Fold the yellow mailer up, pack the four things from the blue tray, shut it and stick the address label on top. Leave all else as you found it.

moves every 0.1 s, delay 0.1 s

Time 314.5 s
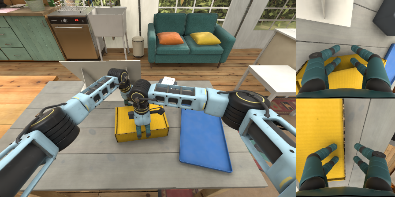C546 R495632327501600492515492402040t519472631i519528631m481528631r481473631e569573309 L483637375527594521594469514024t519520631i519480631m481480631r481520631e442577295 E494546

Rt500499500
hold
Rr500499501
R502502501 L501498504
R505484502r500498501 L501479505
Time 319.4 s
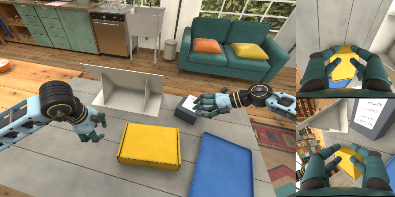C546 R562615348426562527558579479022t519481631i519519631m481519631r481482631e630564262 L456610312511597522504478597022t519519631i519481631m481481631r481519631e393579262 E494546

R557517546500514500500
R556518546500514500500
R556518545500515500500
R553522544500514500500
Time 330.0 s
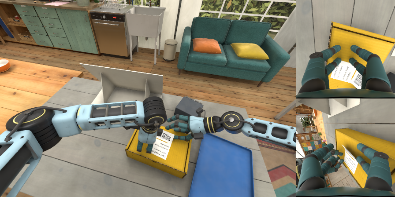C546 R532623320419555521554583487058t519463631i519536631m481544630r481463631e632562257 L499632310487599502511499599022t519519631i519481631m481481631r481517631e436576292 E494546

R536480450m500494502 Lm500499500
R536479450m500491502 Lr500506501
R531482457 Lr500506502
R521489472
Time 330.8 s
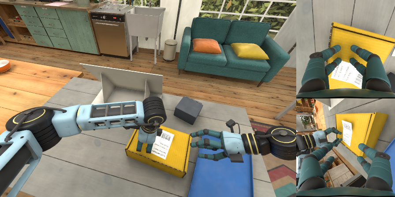C546 R547613299419555520553584487059t519462631i519538631m481538631r481462631e633546235 L499632310487599502512499599022t519519631i519481631m481481631r481518631e436576292 E494546

L501504501r500507503
L508498498499504499500
L518492495498510496500m500497501r500508503
L535491489497520492500m500499500
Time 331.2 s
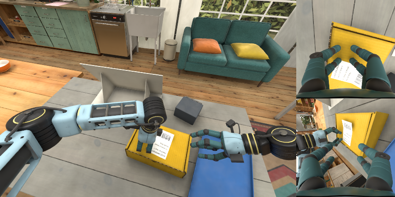C546 R547613299419555519553584487059t519462631i519538631m481538631r481462631e633546235 L500631310488599502514500599022t519519631i519481631m481480632r481520632e437576293 E494546

L548495484497527489500m500501500r500500499
L542506485498524490500m500501499r500496498
L527515490r500495498
L512515496499506497500
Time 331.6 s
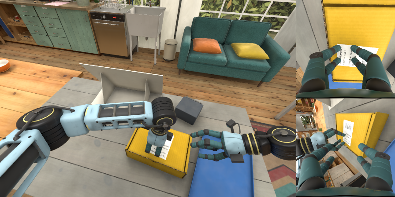C546 R547613299419555519553584487059t519462631i519538631m481538631r481462631e633546234 L512630305498600501539500592022t519519631i519481631m481480631r481522632e443577293 E494546

L505509500
L507499510
L512492521
L518491534
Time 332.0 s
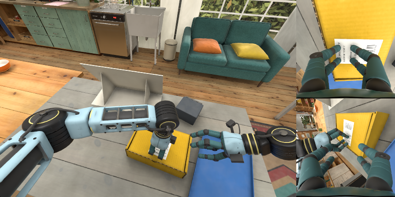C546 R547613299419555519553584487059t519462631i519538631m481538631r481462631e633546234 L515632306500600500542500591021t519518631i519481631m481481631r481519631e446577293 E494546

L520495539
L516505531
L509512518
L504513507
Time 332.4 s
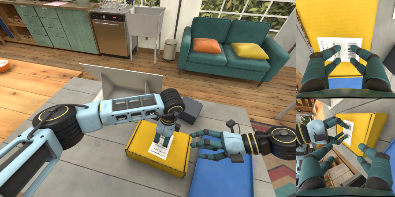C546 R547613299419555519553584487059t519462631i519538631m481538631r481462631e633546234 L520631317500600499542501591022t519519631i519481631m481481631r481519631e453575293 E494546

hold
hold
hold
L494486500500499500500t500507500i500495500m500495500r500506500
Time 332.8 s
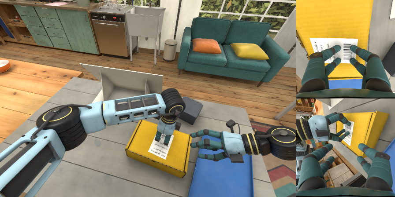C546 R547613299419555519553584487059t519462631i519538631m481538631r481462631e633546235 L521632318500600501542499591020t519518631i519481631m481481631r481518631e453575294 E494546

L484468498500497500500t500522500i500483500m500484500r500521500
L466461494502494498500t500522500i500482500m500482500r500522500
L448469490503491497500t500513500r500514500
L436479487503489497500t500503500m500493500r500505500
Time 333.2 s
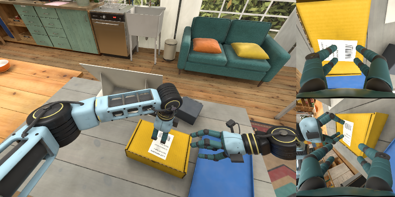C546 R546613299419555519553584487059t519462631i519538631m481538631r481462631e632546234 L513623317502600502538497593055t519538631i519467631m481466631r481536631e441571294 E494546

L430484486503488497500
L430485486503488497500
L430486486503488498500
L430486486503488498500
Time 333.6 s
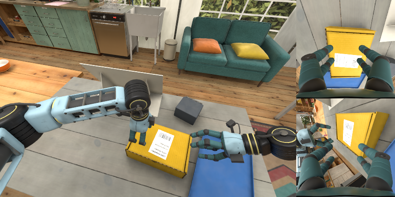C546 R547613299419555519553584487059t519462631i519538631m481538631r481462631e633546234 L491617313506600508525491596060t519539631i519463631m481462631r481538631e417570287 E494546

L430486486503488498500
L430486485503488497500
L434487486503488498500
L453491489502491499500
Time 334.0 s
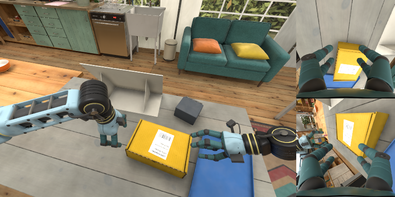C546 R547613299419555519553584487059t519462631i519538631m481538631r481462631e633546234 L467612309509599513511486598060t519539631i519462631m481462631r481538631e396568270 E494546

L475495493
hold
hold
hold
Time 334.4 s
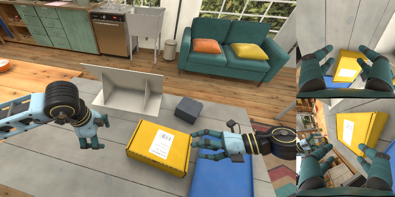C546 R547613299419555519553584487059t519462631i519538631m481538631r481462631e633546234 L458610307509598515505484599060t519539631i519462631m481462631r481538631e391566265 E494546

hold
hold
hold
L503500498
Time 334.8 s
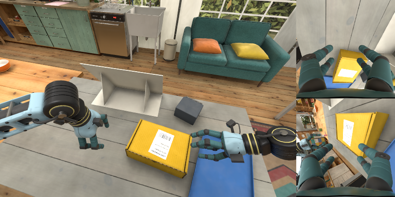C546 R547613299419555519553584487059t519462631i519538631m481538631r481462631e633546234 L458610307508599515505485599060t519539631i519462631m481462631r481538631e391566265 E494546

hold
hold
hold
hold
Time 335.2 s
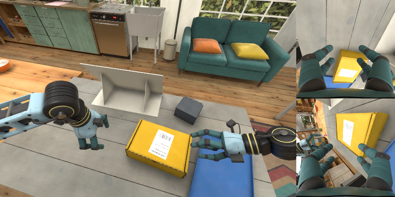C546 R547613299419555519553584487059t519462631i519538631m481538631r481462631e633546234 L458610306508599515505485599060t519539631i519462631m481462631r481538631e391566265 E494546

hold
hold
hold
hold
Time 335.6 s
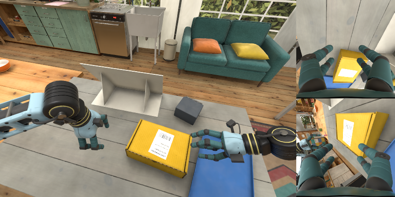C546 R547613299419555519553584487059t519462631i519538631m481538631r481462631e633546234 L458610306508599515505485599060t519539631i519462631m481462631r481538631e391566265 E494546

hold
hold
hold
hold
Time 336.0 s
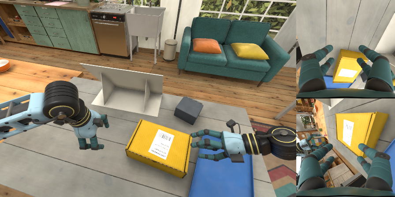C546 R547613299419555519553584487059t519462631i519538631m481538631r481462631e633546234 L458610306508599515505485599060t519539631i519462631m481462631r481538631e391566265 E494546

done
